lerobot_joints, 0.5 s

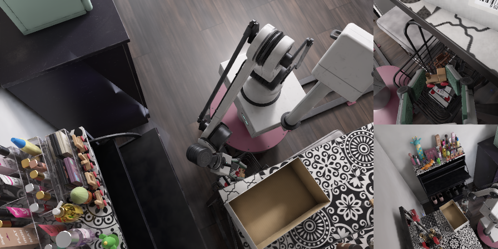R joints -27 22 150 45 110 -109, 303 329 721, -61 44 -66, 58 81 0, 38. Torso joints 54. Camera 606 435 2118, -12 -27 -96, -92 40 0
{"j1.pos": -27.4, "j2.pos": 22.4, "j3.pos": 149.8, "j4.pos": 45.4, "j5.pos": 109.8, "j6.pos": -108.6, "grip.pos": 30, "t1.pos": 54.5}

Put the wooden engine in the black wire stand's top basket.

{"j1.pos": -33.0, "j2.pos": 27.5, "j3.pos": 157.7, "j4.pos": 42.9, "j5.pos": 106.1, "j6.pos": -106.3, "grip.pos": 29, "t1.pos": 54.5}
